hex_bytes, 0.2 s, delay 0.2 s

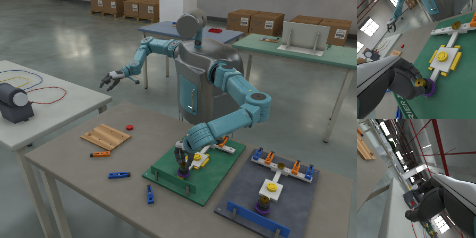R -417 641 1429, -66 71 -26, -43 -63 -64, 29, tips 15 17 124, 15 77 125, 6 44 74. L 37 674 799, -1 100 0, 54 0 -84, 19, tips 15 -30 124, 24 -64 125, 6 -64 125. Base. Camera 748, 1 51 86, 100 -2 0

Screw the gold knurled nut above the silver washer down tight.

800800800800800800B398008008008008008008008008007F78017F77FA7EF85BF56800800800800800800800800800800800800
